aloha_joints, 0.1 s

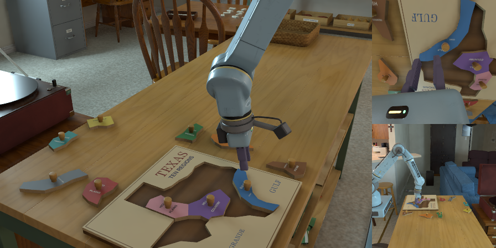R joints 1 35 9 123 -22 40 -8, 443 32 66, -19 -5 -98, -25 97 0, 27. Torso joints 516. Base. Camera 205 698 530, 44 -77 -47, -87 -49 0
[0.019, 0.612, 0.151, 2.141, -0.385, 0.701, -0.136, 0.37, 0.516, 0.000, 0.000, 0.000]

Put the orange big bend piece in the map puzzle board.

[0.108, 0.646, 0.146, 2.059, -0.446, 0.755, -0.287, 0.37, 0.516, 0.000, 0.000, 0.000]
